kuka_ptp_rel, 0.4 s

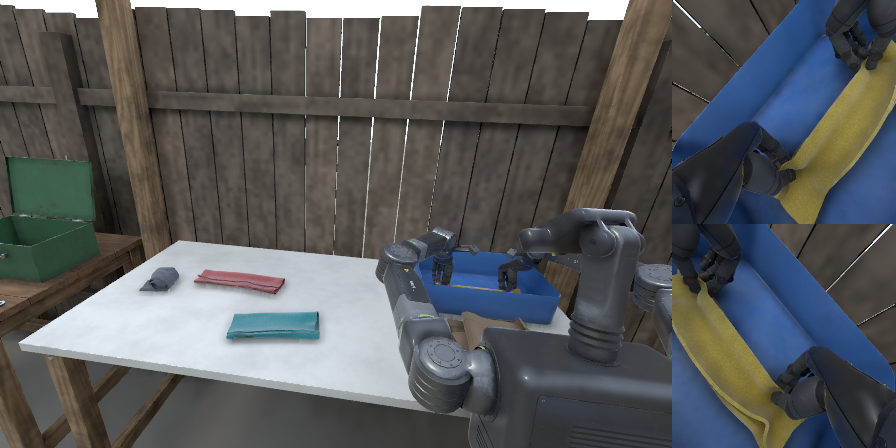R joints 115 24 -108 58 -76 57 -167, 703 -148 31, -17 0 -98, 92 36 -16, 1, tips 18 35 125, 21 53 126, 7 49 127, -12 47 122, -28 49 109. L joints 111 15 -101 54 96 -60 20, 703 68 31, -18 0 -98, -92 36 17, 3, tips 16 -35 125, 20 -54 126, 5 -52 126, -12 -47 122, -28 -49 109. Torso joints 144. Base. Camera -367 362 641, 93 12 -35, 14 -99 4

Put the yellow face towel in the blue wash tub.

R: PTP_REL {A1 -0.07, A2 -0.30, A3 0.12, A4 -0.55, A5 0.12, A6 0.15, A7 -0.27}
R: GRIP(0.0)
R: SET_thumb({thumb_x -3.5, thumb_y -25.1, thumb_z 13.2})
R: SET_index({index_x 3.0, index_y 24.8, index_z 10.9})
R: SET_middle({middle_x 0.0, middle_y 17.9, middle_z 5.4})
R: SET_ring({ring_x -1.0, ring_y 12.0, ring_z 1.0})
R: SET_little({little_x -3.4, little_y 12.5, little_z 2.0})
L: PTP_REL {A1 0.05, A2 0.28, A3 0.06, A4 0.46, A5 -0.33, A6 0.53, A7 0.21}
L: GRIP(0.0)
L: SET_thumb({thumb_x -2.2, thumb_y 22.6, thumb_z 10.1})
L: SET_index({index_x 1.0, index_y -22.2, index_z 7.8})
L: SET_middle({middle_x -1.2, middle_y -17.6, middle_z 4.4})
L: SET_ring({ring_x -1.0, ring_y -15.3, ring_z 1.5})
L: SET_little({little_x -4.1, little_y -13.0, little_z 2.0})
